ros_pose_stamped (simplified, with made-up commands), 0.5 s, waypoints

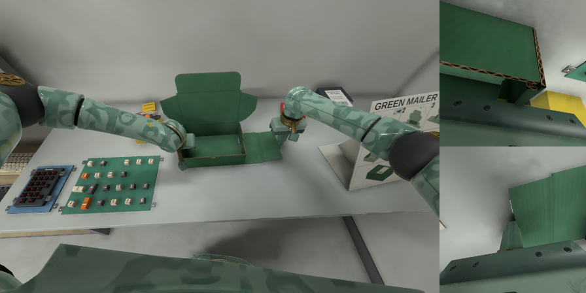R 572 -191 24, 0 -2 -100, -19 98 -2, 0. L 517 191 20, 48 8 -88, -18 98 -1, 9. Base. Head 6 54. Camera 139 6 560, 58 6 -81, 11 -99 0
right_pose: {position: {x: 0.5725, y: -0.1910, z: 0.0241}, orientation: {x: 0.097, y: -0.995, z: 0.011, w: 0.001}}
right_gripper: {position: 0.0000}
left_pose: {position: {x: 0.5172, y: 0.1908, z: 0.0202}, orientation: {x: -0.088, y: 0.964, z: 0.019, w: 0.249}}
left_gripper: {position: 0.0094}
base: {forward: 0.0000, left: 0.0000, turn_left: 0.000}
head: {pan: 0.105, tilt: 0.944}

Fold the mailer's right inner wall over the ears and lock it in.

right_pose: {position: {x: 0.5690, y: -0.1664, z: 0.0568}, orientation: {x: 0.098, y: -0.995, z: 0.006, w: 0.001}}
left_pose: {position: {x: 0.5169, y: 0.1924, z: 0.0116}, orientation: {x: -0.087, y: 0.962, z: 0.020, w: 0.260}}
left_gripper: {position: 0.0075}
base: {forward: -0.0001, left: 0.0001, turn_left: 0.000}
